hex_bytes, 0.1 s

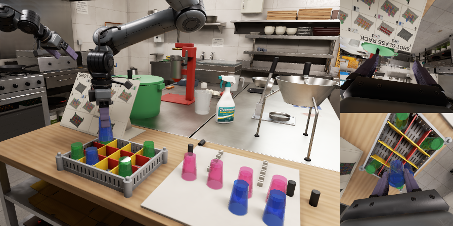R -223 287 773, 0 100 1, 31 0 -95, 42. L -475 90 1096, 30 64 71, -92 0 38, 94. Base. Camera 1307, 1 31 95, 100 -3 0

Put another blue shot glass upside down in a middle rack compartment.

7F77F8804800800800B44800800800800800800000800800800
